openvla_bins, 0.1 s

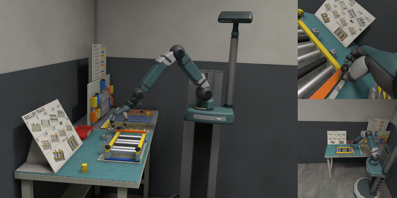R -182 170 1880, -6 100 6, -98 -4 -20, 36, tips 15 21 124, 24 72 125, 6 72 125. Base. Camera 628, 4 -98 -19

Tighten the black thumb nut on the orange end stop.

128 128 128 136 117 129 94 128 128 128 128 128 128 128 128 128 128 128 128
